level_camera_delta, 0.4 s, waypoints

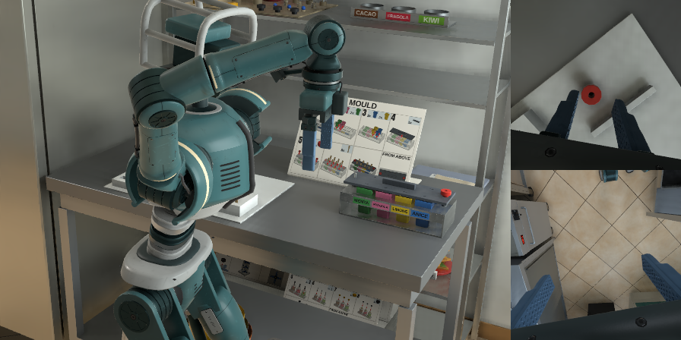R 120 438 1213, 0 100 0, 33 0 94, 110. L -306 868 2367, -5 97 24, 98 0 18, 42. Base. Camera 930, 1 36 93, 100 -2 0

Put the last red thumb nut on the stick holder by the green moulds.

R500500500 L495534500 B500500500
